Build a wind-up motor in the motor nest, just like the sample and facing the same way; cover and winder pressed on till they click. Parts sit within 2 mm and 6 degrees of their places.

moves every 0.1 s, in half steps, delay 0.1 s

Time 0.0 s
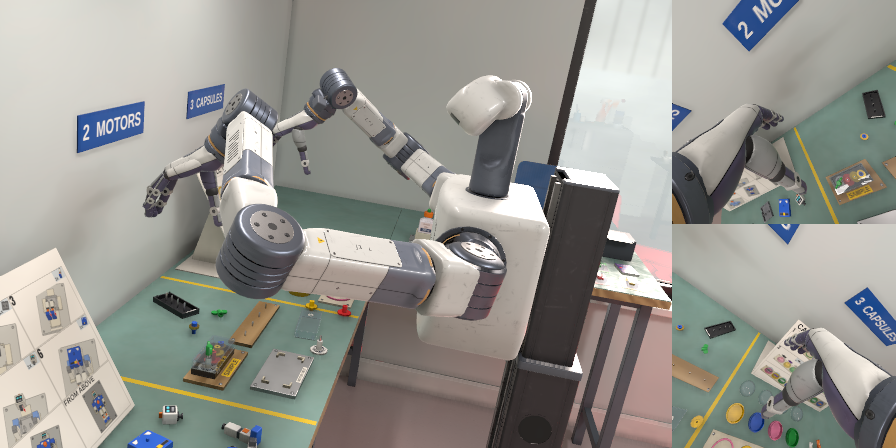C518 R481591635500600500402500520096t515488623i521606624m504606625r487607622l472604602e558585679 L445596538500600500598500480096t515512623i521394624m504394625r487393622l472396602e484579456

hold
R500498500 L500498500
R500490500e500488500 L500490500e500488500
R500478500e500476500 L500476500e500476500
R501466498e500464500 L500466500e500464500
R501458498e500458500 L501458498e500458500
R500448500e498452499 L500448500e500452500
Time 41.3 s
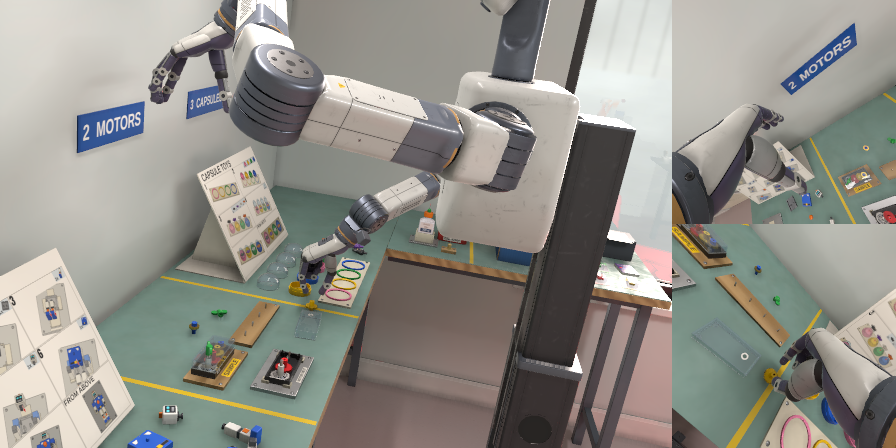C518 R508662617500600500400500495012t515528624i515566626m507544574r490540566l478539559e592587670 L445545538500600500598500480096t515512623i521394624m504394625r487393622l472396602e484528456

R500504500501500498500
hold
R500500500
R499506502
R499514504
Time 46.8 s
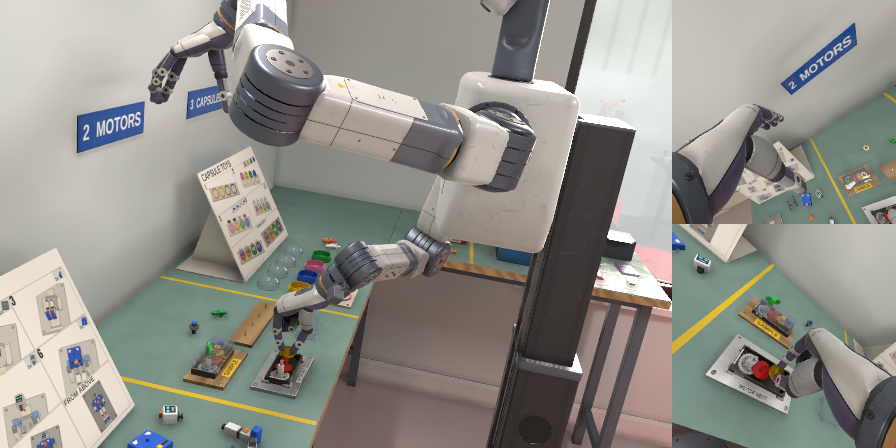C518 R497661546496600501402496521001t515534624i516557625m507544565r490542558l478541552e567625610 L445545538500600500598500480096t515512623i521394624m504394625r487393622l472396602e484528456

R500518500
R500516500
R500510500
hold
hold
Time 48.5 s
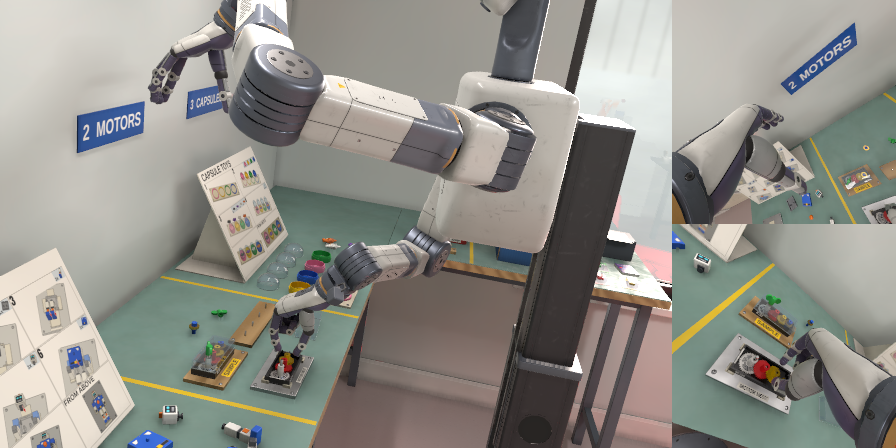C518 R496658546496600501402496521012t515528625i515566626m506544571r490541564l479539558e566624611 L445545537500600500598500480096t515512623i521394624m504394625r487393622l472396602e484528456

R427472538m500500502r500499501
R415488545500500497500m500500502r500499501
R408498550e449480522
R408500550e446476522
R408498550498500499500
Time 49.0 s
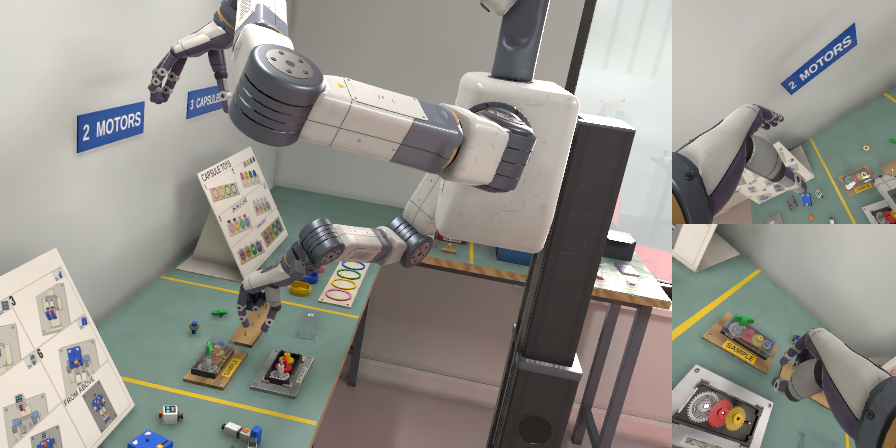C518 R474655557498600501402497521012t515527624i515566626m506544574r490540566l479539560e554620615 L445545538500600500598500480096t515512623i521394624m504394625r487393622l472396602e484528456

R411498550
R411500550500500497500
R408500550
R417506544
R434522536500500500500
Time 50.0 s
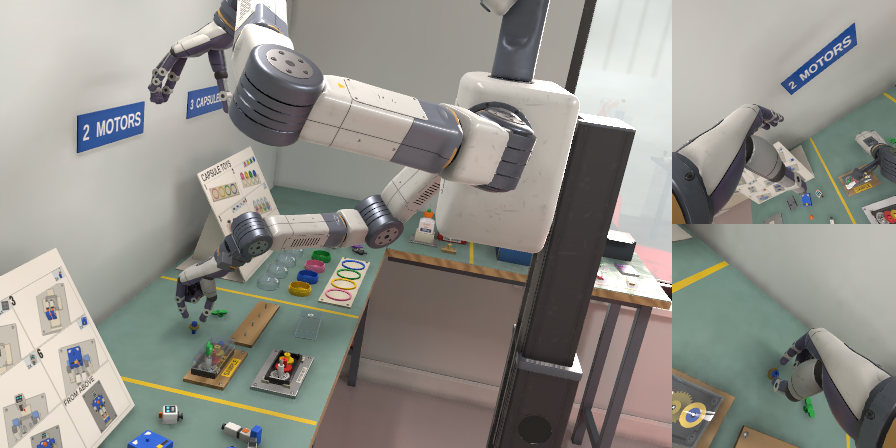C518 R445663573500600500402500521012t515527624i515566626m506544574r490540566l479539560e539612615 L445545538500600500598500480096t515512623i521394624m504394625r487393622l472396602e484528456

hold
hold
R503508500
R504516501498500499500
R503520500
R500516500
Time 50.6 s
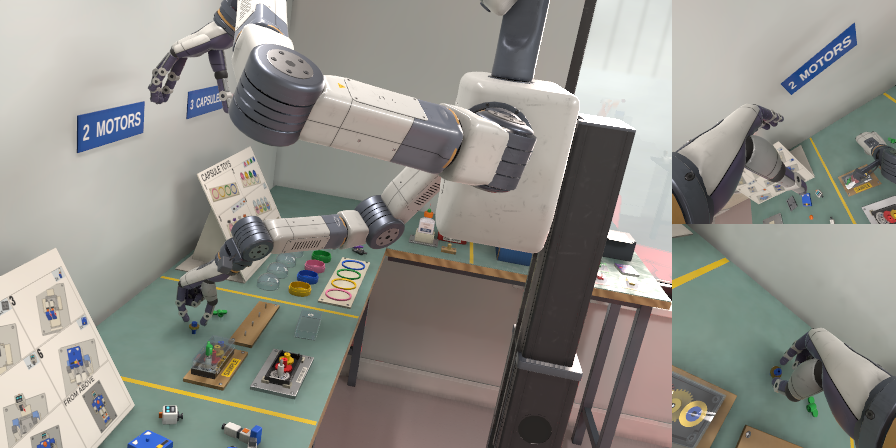C518 R446665573500600500402500521012t515527624i515566626m506544574r490540566l479539560e539612615 L445545538500600500598500480096t515512623i521394624m504394625r487393622l472396602e484528456

hold
hold
R500500500
Rt500505500i500494500
hold
Rt500505500i500493500
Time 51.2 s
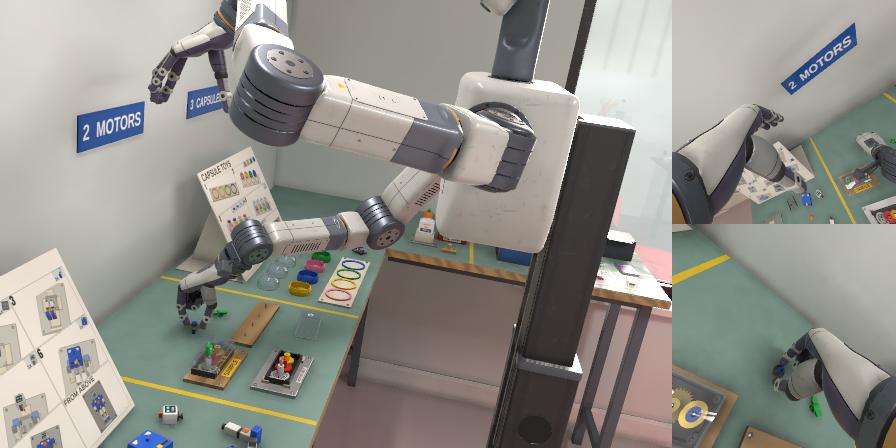C518 R446667573500600500402501521009t515530624i515563626m506544574r490540566l479539560e539612614 L445545538500600500598500480096t515512623i521394624m504394625r487393622l472396602e484528456

Rt500501499i500497499
Rt501505498i501493497m500499499r500500499l500500498
Rt501507498i501493497m500500497r500500497
Rl501500497
Rm500500497r500500497
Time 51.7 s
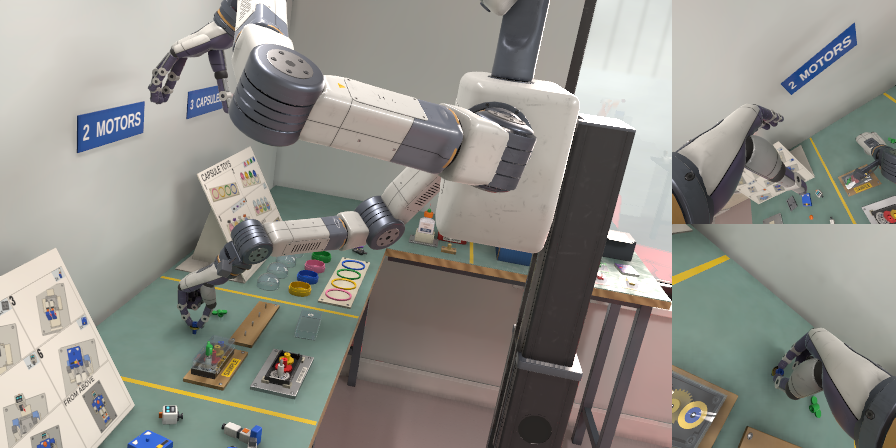C518 R446666573500600500402500521002t515533624i516557624m506544572r490540564l479539558e539612614 L445545538500600500598500480096t515512623i521394624m504394625r487393622l472396602e484528456

Rm500500497r500500497l501501498
Rm500500497r500500497l500500498
Rm500500497r500500497l500500498
R501490498
R503466500i500496499m500500497r499501498l500501498
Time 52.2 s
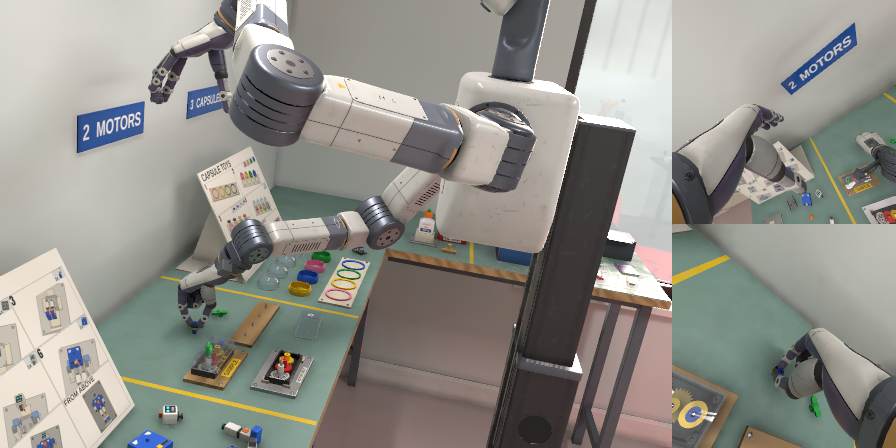C518 R446666573501600500402501521002t515534624i516557624m506544567r491540559l479540554e539612615 L445545538500600500598500480096t515512623i521394624m504394625r487393622l472396602e484528456

R514442493
R534430485
R558436473i501495499m500500499r500502499l500501499
R577454466499500502500
R589476458e543522506
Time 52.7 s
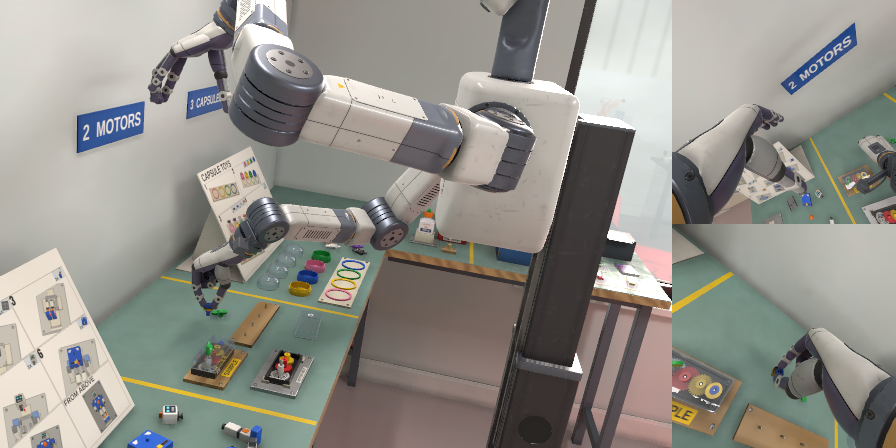C518 R457651568499600499402500521002t515533624i516556625m507544565r490542557l478541552e544615617 L445545538500600500598500480096t515512623i521394624m504394625r487393622l472396602e484528456

R595492458t500506499e546522503
R595498458e546522495
R596500457500500500500e550522491
R593500457i501494498e549520490
R593502457e549520487
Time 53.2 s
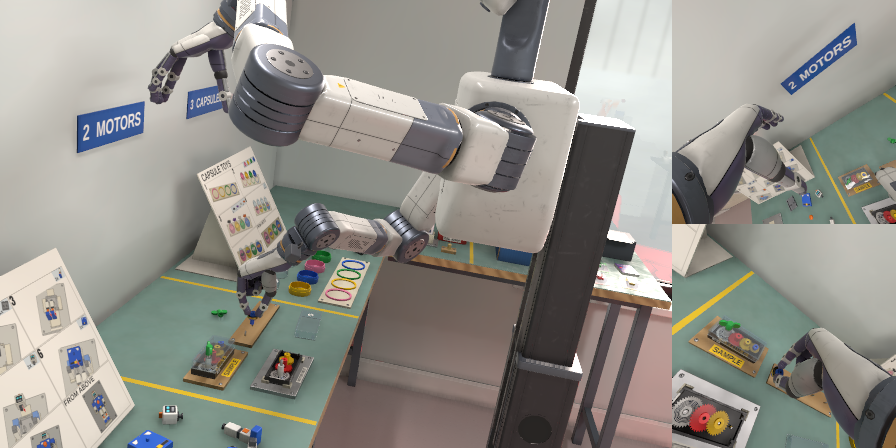C518 R479649558499600499402499521002t515534624i516557625m507544565r490542557l478541552e554619617 L444545538500600500598500480096t515512623i521394624m504394625r487393622l472396602e484528456

R587506461e544518486
R574514467e542514489
R548524478
R523534488t501504499i500496499
R505530497i500497499m500500502r500499501l501499501
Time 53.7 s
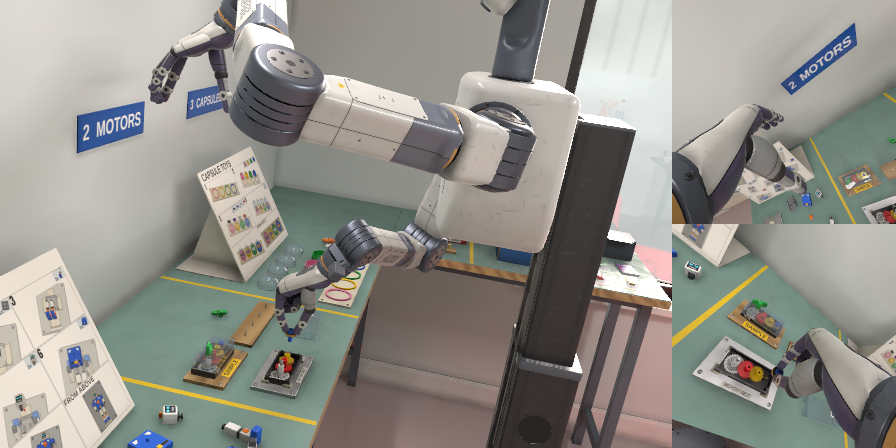C518 R497654550499600499402499521002t515534624i516556625m507544565r490542557l478541552e567624615 L445545538500600500598500480096t515512623i521394624m504394625r487393622l472396602e484528456

R500516500r500499502l501499502
Rm500500502
Rt501503499m500500502r500500502
hold
R499502502502500501500
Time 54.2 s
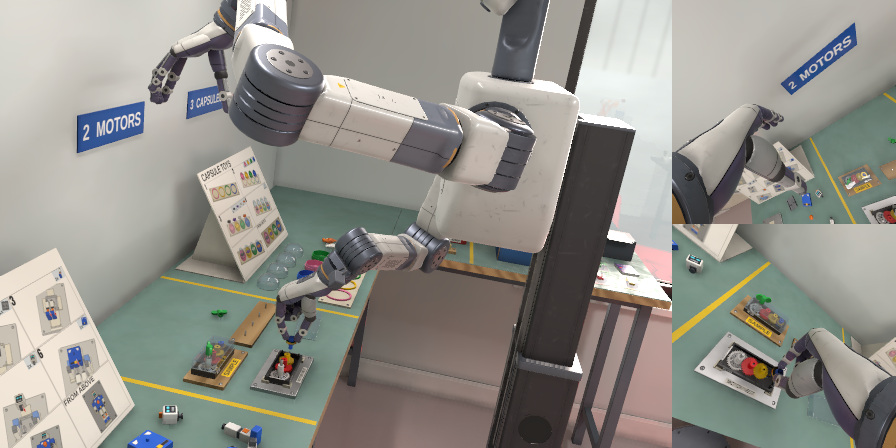C518 R498656550499600499402499521002t515533624i516557625m507544568r490541560l479540554e567624615 L445545538500600500598500480096t515512623i521394624m504394625r487393622l472396602e484528456

R499506502
R499508502
R500510500
R500514500
R500516500
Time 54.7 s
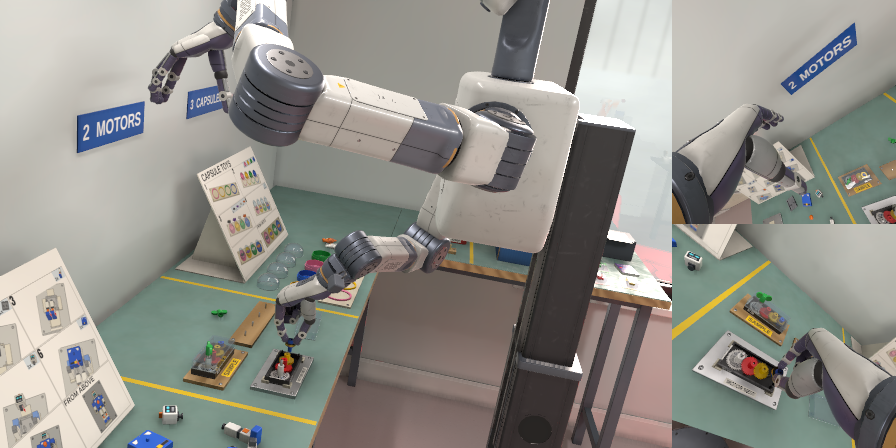C518 R497658550498600500402499521002t515533624i516557625m507544568r490541560l479540554e568624615 L445545538500600500598500480096t515512623i521394624m504394625r487393622l472396602e484528456

R500516500
R500518500
R500518500
R500518500
R502514501
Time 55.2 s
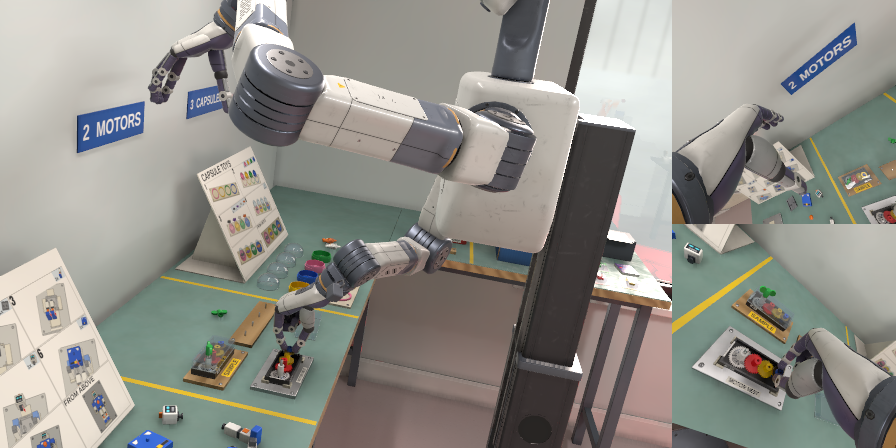C518 R497663550498600500402498521002t515533624i516557625m507544568r490541560l479540554e569624615 L445545538500600500598500480096t515512623i521394624m504394625r487393622l472396602e484528456

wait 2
Rt500502500i500498500
Rt499500500i500499500
Rt500498500i500502500
Rt500496500i499505500
Rt500496500
R500502500
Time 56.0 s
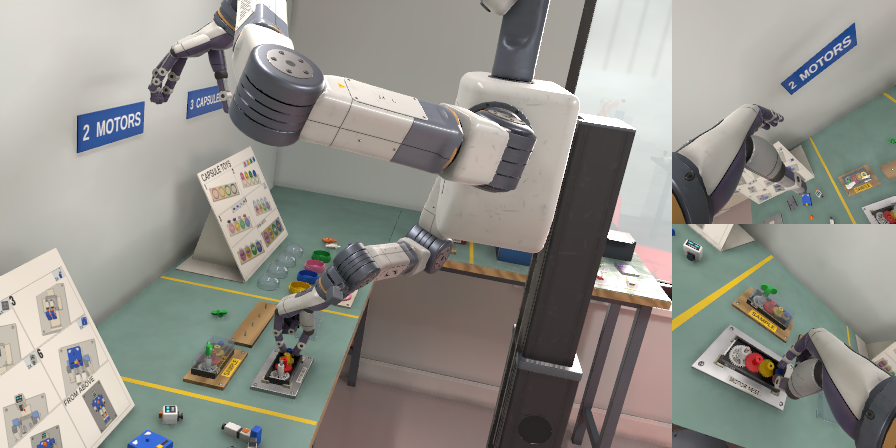C518 R497663550498600500402498521005t515531624i516559625m507544568r490541560l479540554e569624615 L445545538500600500598500480096t515512623i521394624m504394625r487393622l472396602e484528456

hold
Rt500501500
R500488500
R500468500e489498501
R498448499i500502500m500500502r500500502l500500502e484496500
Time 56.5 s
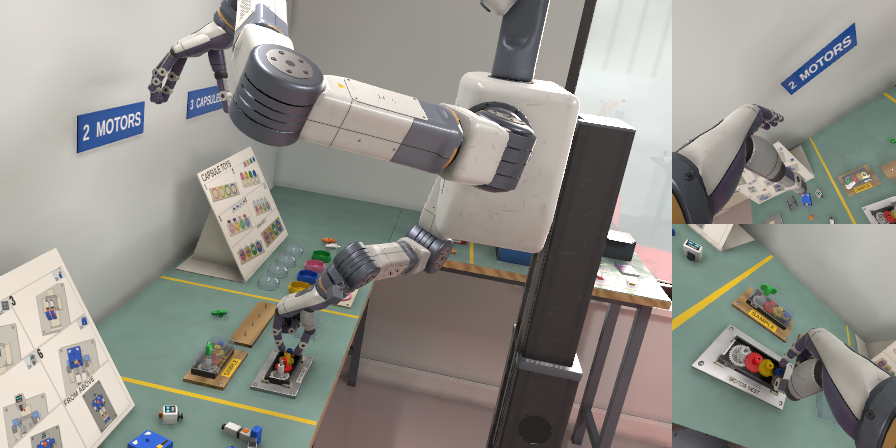C518 R497661550498600500402498521008t515530624i515561625m507544568r490541560l479540554e568624615 L445545538500600500598500480096t515512623i521394624m504394625r487393622l472396602e484528456

R498436499m500499503r500499503l500499502e481496497
R500436500t500499500i500503500m500499504r500498503l500499504
R500446500m500499503r500499503
R500464500m499500502
R500482500m499500502r500500502l500500501
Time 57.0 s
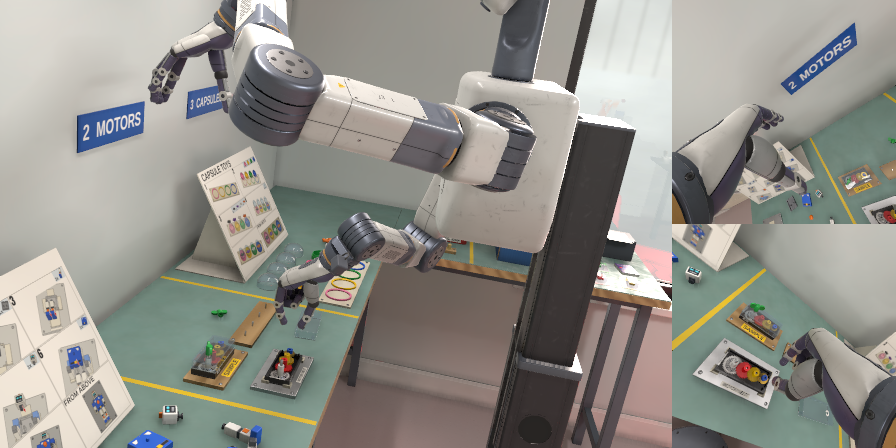C518 R497647550498600500402498521010t515529624i515565625m506543573r490540565l479539559e565623614 L445545538500600500598500480096t515512623i521394624m504394625r487393622l472396602e484528456

Rr500500501
Rm500500501
hold
R500504503
R503512518500500497500
R506526548497500495500e538502533
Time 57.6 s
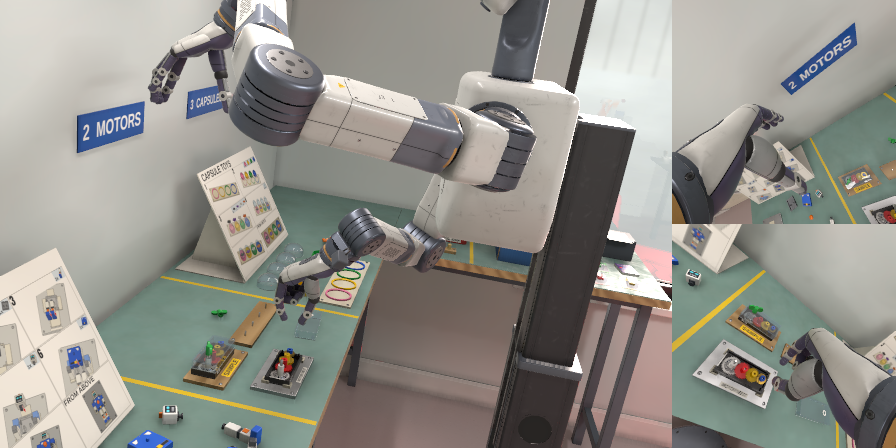C518 R497647551499600500402499521010t515529624i516565625m506543574r490540566l478539559e565623614 L445545537500600500598500480096t515512623i521394624m504394625r487393622l472396602e484528456

R513538583495498493500e567500554
R522544612495496493500e591492572
R527540630497494497500e601480582
R531528635500494500500e601468582
R530514627503494503500e592460577
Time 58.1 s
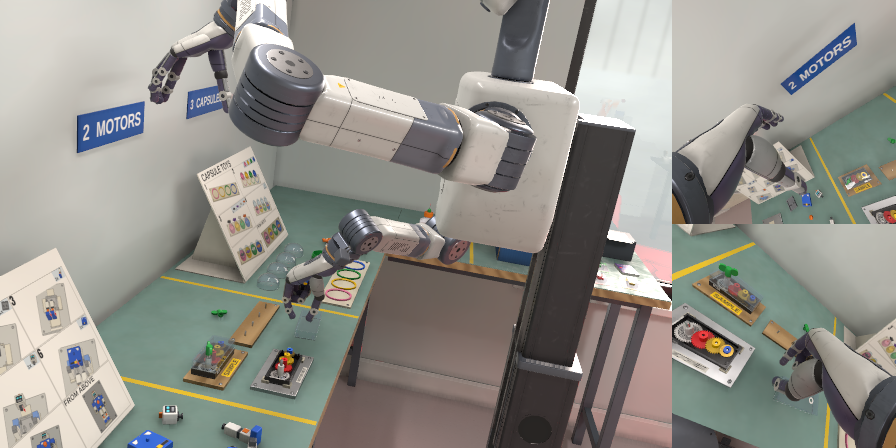C518 R502656576503600497402504518010t515529624i516565625m506543574r490540566l478539559e582622629 L445545538500600500598500480096t515512623i521394624m504394625r487393622l472396602e484528456

R526502607505492507500e577460564
R518496577505492507500e554468547
R509496542e529480525
R502498515
hold
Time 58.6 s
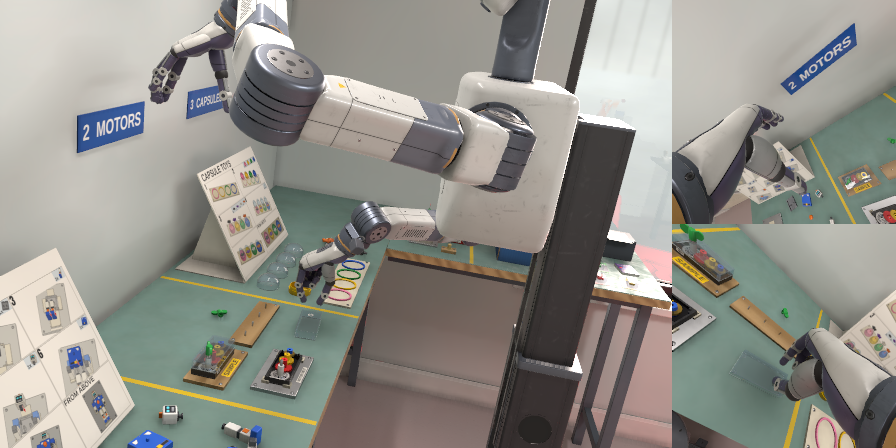C518 R507656598500600499401500512010t515529624i516565625m506543574r490540566l478539559e599613644 L445545538500600500598500480096t515512623i521394624m504394625r487393622l472396602e484528456

hold
hold
R500514500t500491500i499509500
R500526500t500479500i499520500
R501530498i500518500
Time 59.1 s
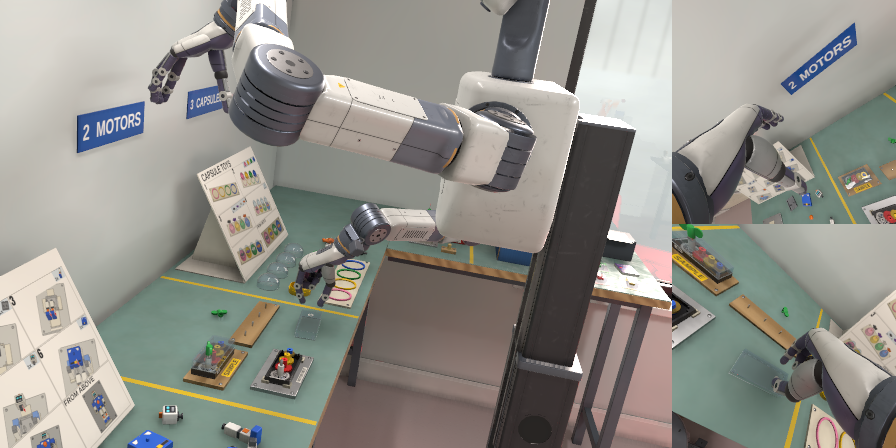C518 R507658598500600500401500513018t515524624i515570625m506543574r490540566l478539559e599613643 L445545538500600500598500480096t515512623i521394624m504394625r487393622l472396602e484528456

R501526498t500489500
R500518500
Ri500501500
hold
hold
R498512490501498498500
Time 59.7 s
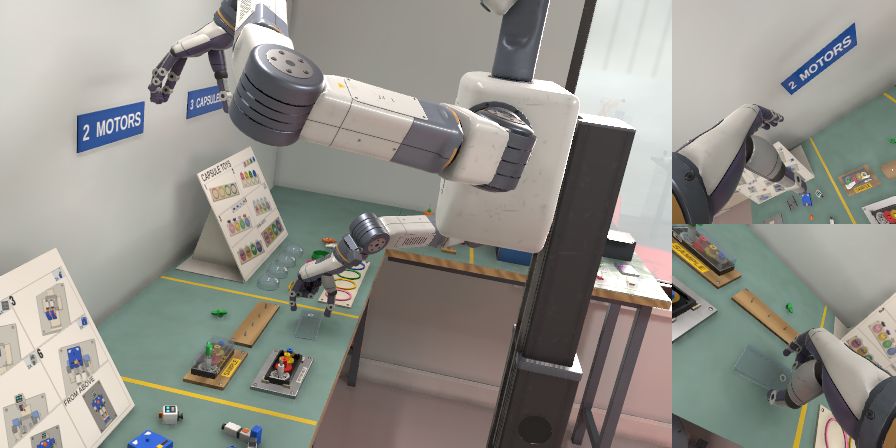C518 R507663597500600500401500513041t515508624i515585625m506543574r490540566l478539559e600613642 L445545538500600500598500480096t515512623i521394624m504394625r487393622l472396602e484528456

R497526482501496498500
R498534485
R500530494
R501518498
hold
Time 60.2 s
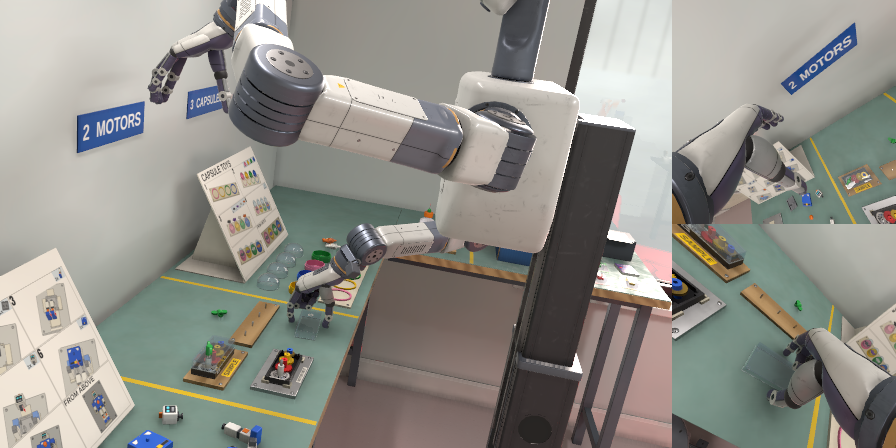C518 R506669595501600500401501511041t515508624i515585625m506543574r490540566l478539559e600615639 L445545538500600500598500480096t515512623i521394624m504394625r487393622l472396602e484528456

R500502500
Rt500505500i500495500
R500500500
Ri500495500
Rt500503500i500495500
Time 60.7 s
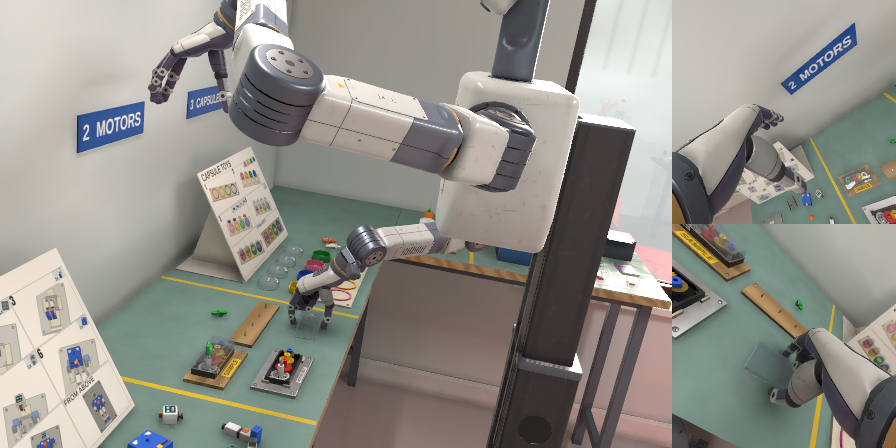C518 R506670595500600500401500511034t515513624i515580625m506543574r490540566l478539559e600615639 L445545538500600500598500480096t515512623i521394624m504394625r487393622l472396602e484528456

Rt500503500i500495500
Rt500503500i500495500
Rt500504500i500495500
Rt500501500i500499500
Rt501506499i501494499m500500499r500501499
Rt501512498i501489498m500500497r500500497l501500497
Rt501515498i501486497
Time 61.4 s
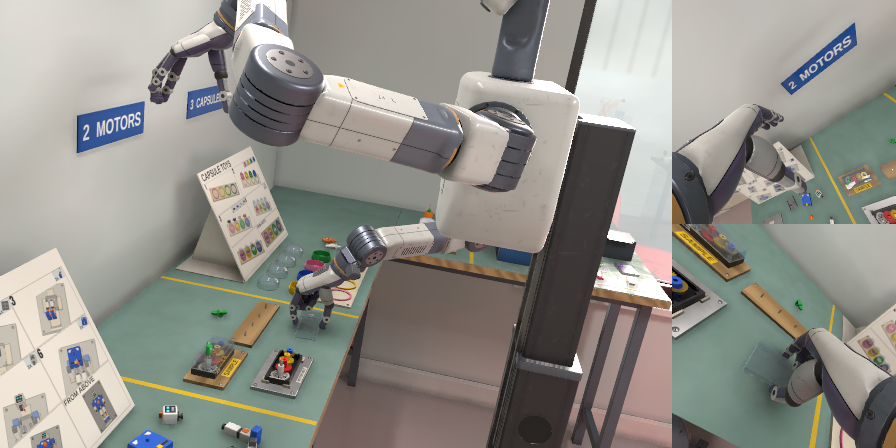C518 R506669595500600500401500511028t515516624i515575625m506543573r490540564l479539558e600615639 L445545538500600500598500480096t515512623i521394624m504394625r487393622l472396602e484528456

Rm500500497r500500497
Rt501515498i502485497m500500497r500500497l501500498
Rm500500497r500500497l500500498
Rm500500497r500500497l500500498
R500496500i501485497m500500497r500500497l500501498
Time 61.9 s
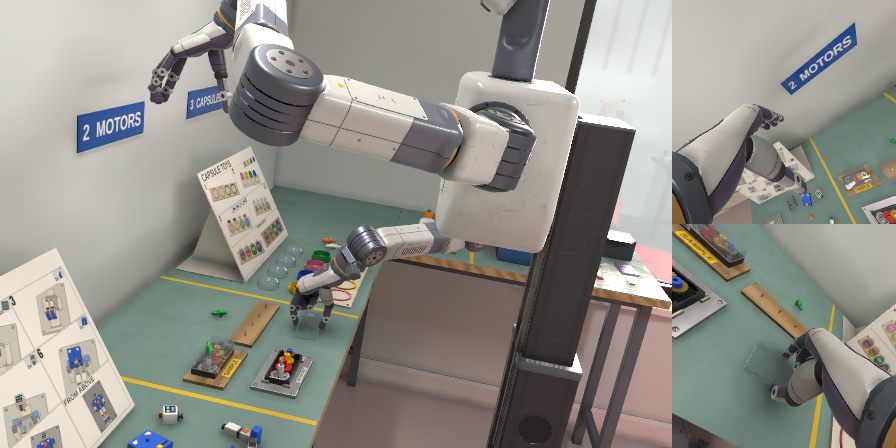C518 R506670595500600500401500511027t515517624i516574625m506544568r491540560l479539554e600615639 L445545538500600500598500480096t515512623i521394624m504394625r487393622l472396602e484528456

R500472497500496500500
R498450496500490500500m500500497r500501498l500501498
R496446489500478500500
R496456480500468500500
R496468478500462500500m500501498r499501499l500501499
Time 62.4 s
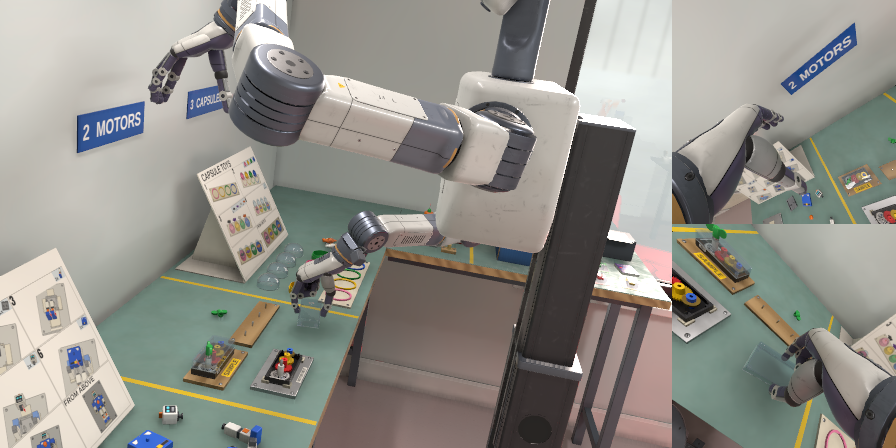C518 R506659592500600501400500497027t515517624i515574625m506544564r491541557l479541552e596613644 L445545538500600500598500480096t515512623i521394624m504394625r487393622l472396602e484528456

R496478478500460500500
R494484479500460500500
R497488479500460500500r500502499
R496492480498462499500
R497492479498460499500
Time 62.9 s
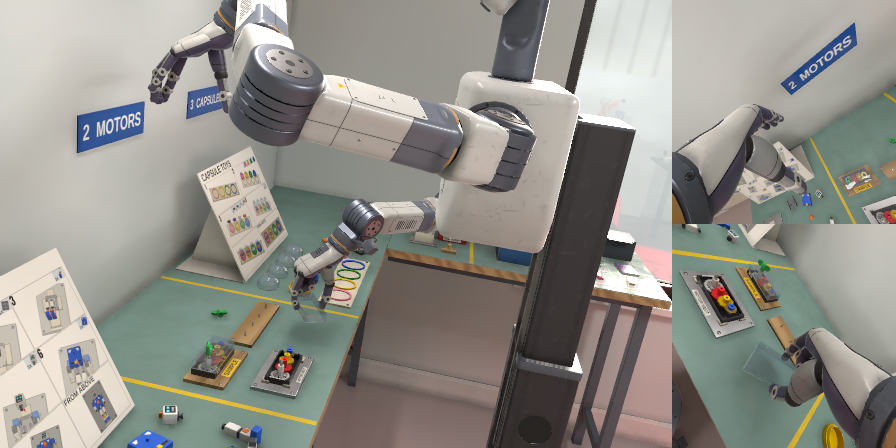C518 R505655587500600501406500465028t515517624i515574625m506545563r490542556l478542551e590609651 L445545538500600500598500480096t515512623i521394624m504394625r487393622l472396602e484528456

R496494478500460500500
R494494479500462500500
R494496479497462500500
R496496478498460499500
R496496478500460500500
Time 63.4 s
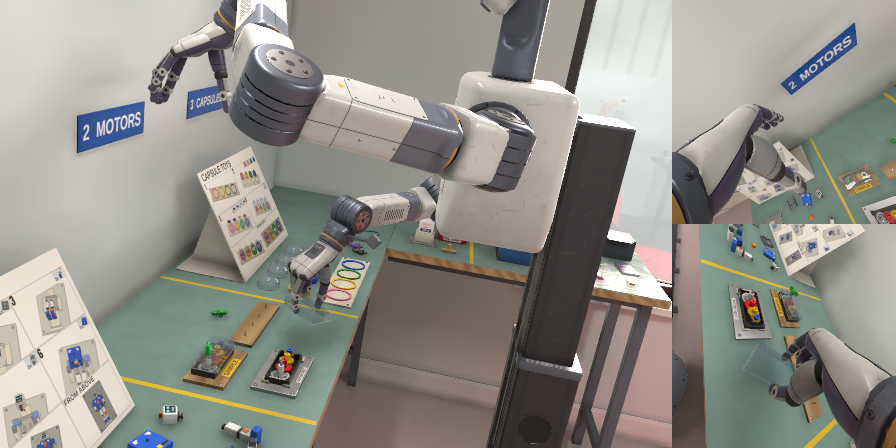C518 R504654582500600501424500435028t515517624i515574625m506545563r490543556l478542551e580604657 L445545538500600500598500480096t515512623i521394624m504394625r487393622l472396602e484528456

R496496478500462500500
R496498478498462499500
R496498478498460499500
R496498478500460500500
R496500478500462500500
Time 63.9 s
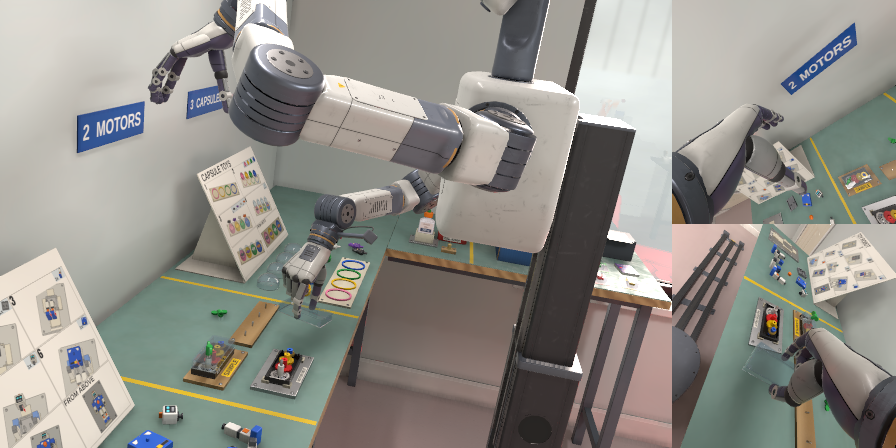C518 R503653575500600501456501410028t515517624i515574625m506545563r490543556l478542551e566600658 L445545538500600500598500480096t515512623i521394624m504394625r487393622l472396602e484528456

R496500478500462500500
R496500478498462499500
R496500478498460499500
R496500478500460500500
R496500478500462500500
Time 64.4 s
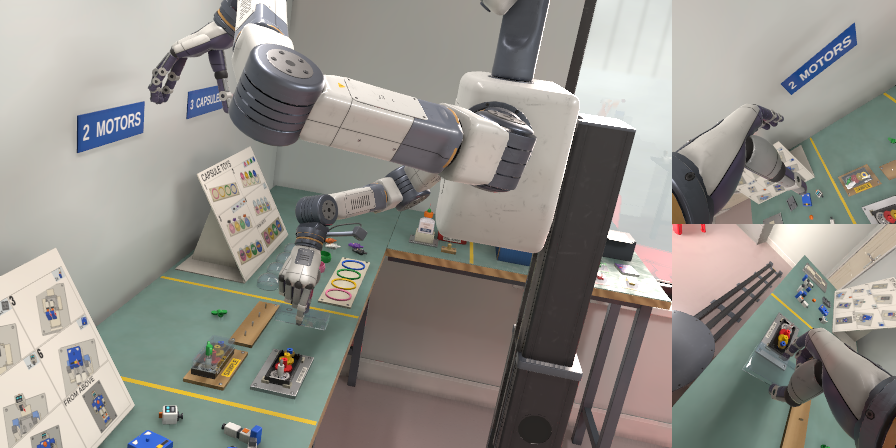C518 R502654570500600500486500401028t515517624i515574625m506545563r490543556l478542551e557600655 L445545538500600500598500480096t515512623i521394624m504394625r487393622l472396602e484528456

R496500478500462500500t500515497
R496500478500460500500
R495500475500460500500
R494498476500462500500
R496498478501462498500
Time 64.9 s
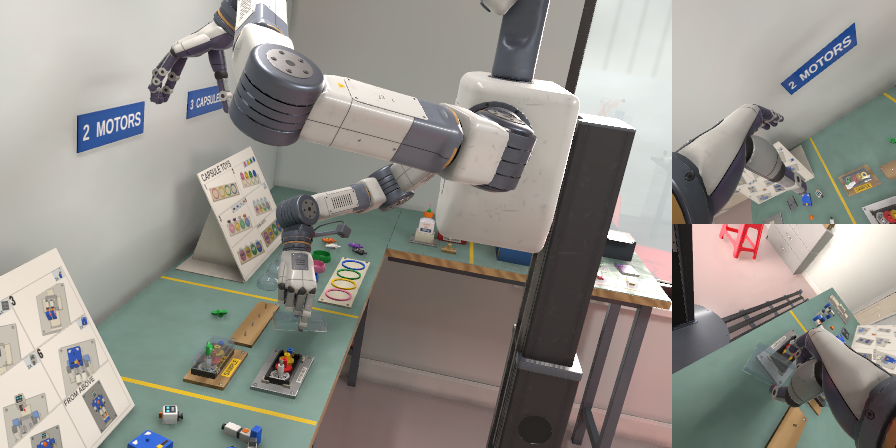C518 R500654563499600500525500403028t514517624i515574625m506545563r490543556l478542551e544599647 L445545538500600500598500480096t515512623i521394624m504394625r487393622l472396602e484528456

R497500479501460498500
R496500478500460500500
R496500478500462500500
R496500478500462500500
R496500478500460500500
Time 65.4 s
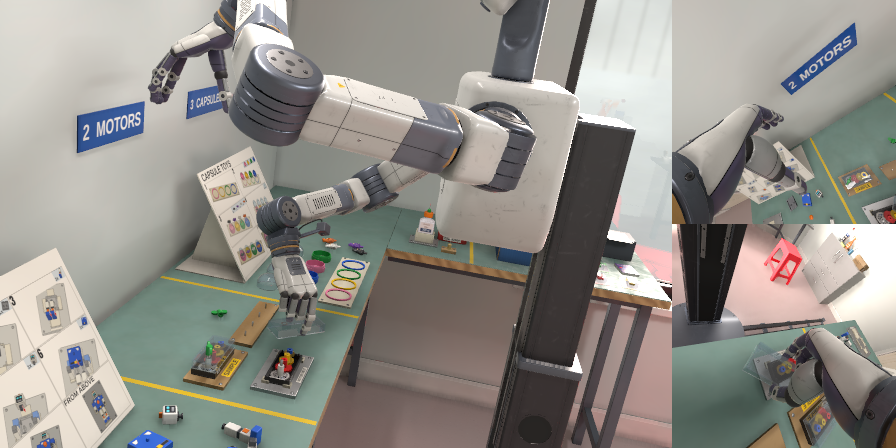C518 R500654558499600500554501416028t514517624i515574625m506545563r490543556l478542551e536599640 L445545538500600500598500480096t515512623i521394624m504394625r487393622l472396602e484528456

R496500478500460500500
R494498476501462498500
R495500475501462498500
R495500475500462500500
R497500476500460500500
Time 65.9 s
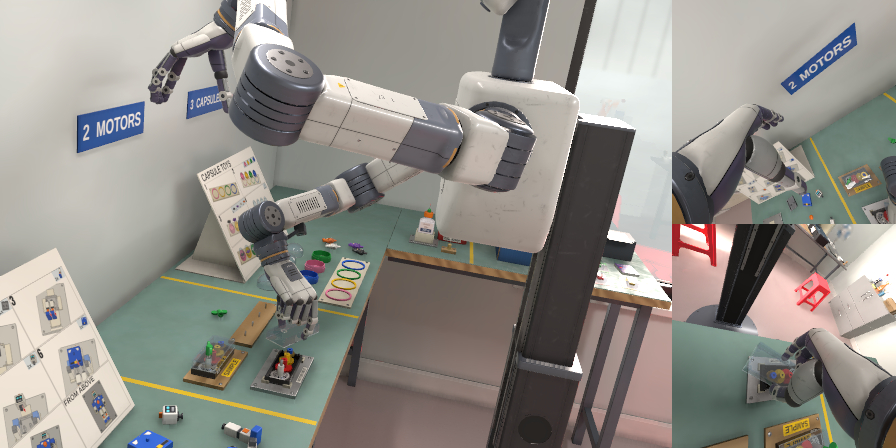C518 R499654552500600500580500440028t514517624i515574625m506545563r490543556l478542551e526597628 L445545538500600500598500480096t515512623i521394624m504394625r487393622l472396602e484528456

R495498475500460500500
R495500472500462500500
R492504464500462500500e469482438
R493514459500464500500
R494526471502476501500
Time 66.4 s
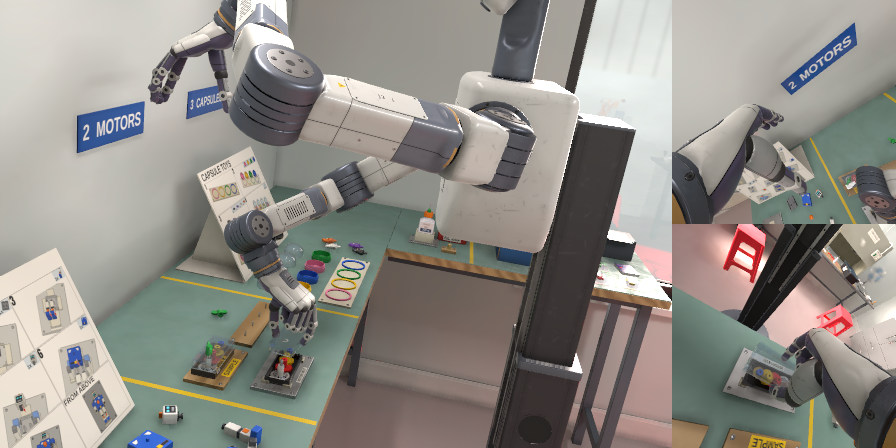C518 R497654544500600500596500471028t514517624i515574625m506545563r490543556l478542551e519594614 L445545538500600500598500480096t515512623i521394624m504394625r487393622l472396602e484528456

R498536487502488501500
R500526497500496500500
hold
hold
hold
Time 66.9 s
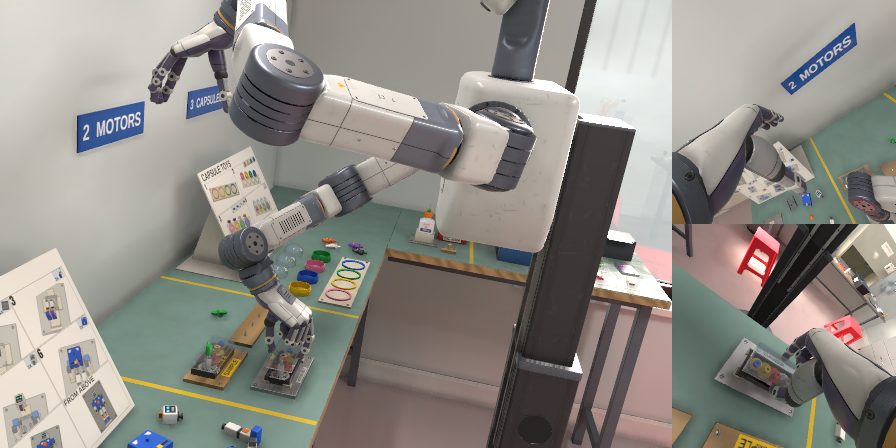C518 R497660541500600500598500480028t514517624i515574625m506545563r490543556l478542551e517594606 L445545538500600500598500480096t515512623i521394624m504394625r487393622l472396602e484528456

R499506502
R497510503500502503500
R499512502
R500508500
hold
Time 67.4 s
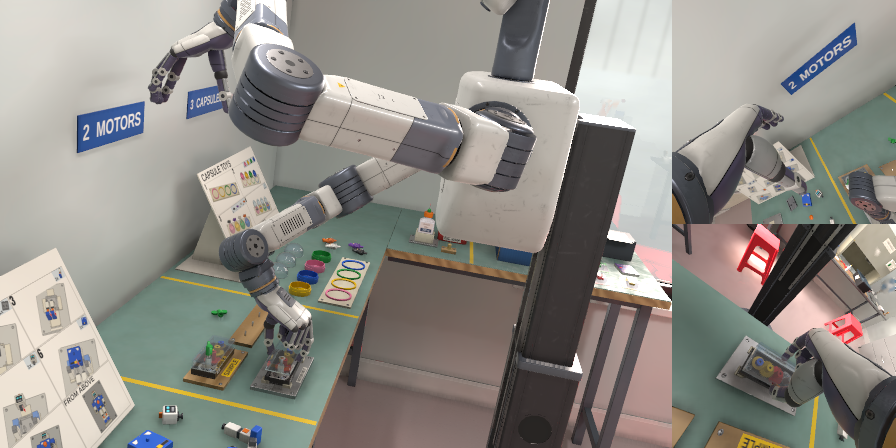C518 R496662541499600500598501479028t514517624i515574625m506545563r490543556l478542551e518594606 L445545538500600500598500480096t515512623i521394624m504394625r487393622l472396602e484528456

R502502501
hold
R500502503
R497502503
R497504500
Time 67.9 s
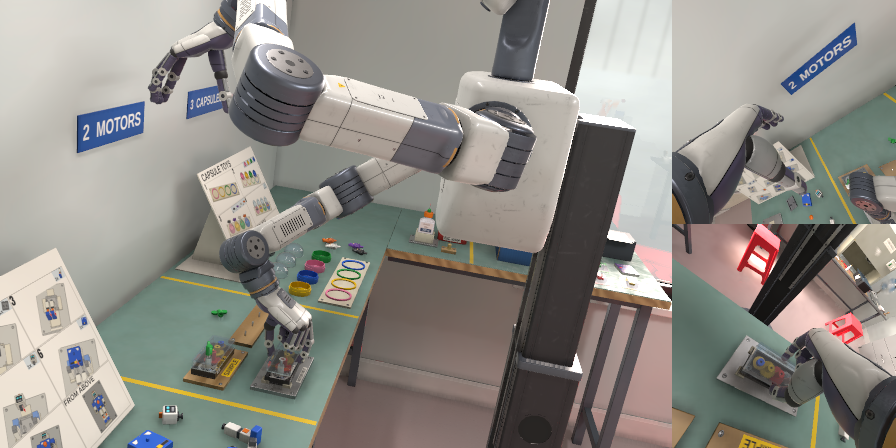C518 R496662542498600500598501479028t514517624i515574625m506545563r490543556l478542551e518595606 L445545538500600500598500480096t515512623i521394624m504394625r487393622l472396602e484528456

R498506499
R501508498
R501508498
R501508498
hold
